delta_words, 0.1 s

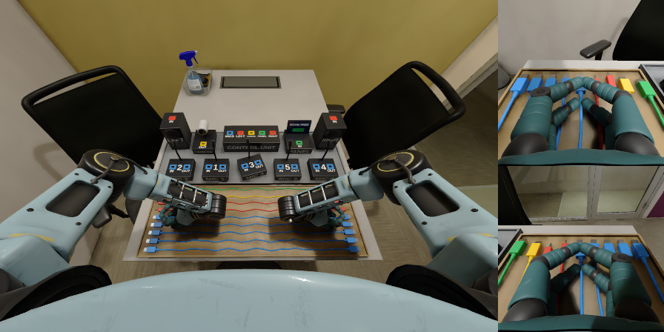R 329 648 193, 91 42 1, 2 0 -100, 0, tips 19 -8 129, 19 5 128, -19 9 129, -19 -8 129. L -308 648 195, -91 42 0, 0 0 100, 0, tips 19 7 128, 19 -4 127, -19 -8 129, -19 8 129. Base. Head 0 57. Camera 683, 0 84 54, 100 0 0

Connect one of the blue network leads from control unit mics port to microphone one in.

R right 5 up 1 tipaway 0 open 8t500495502i500507503m500505502r500495502 L left 5t500506503i500491504m500495502r500505502 B500500500
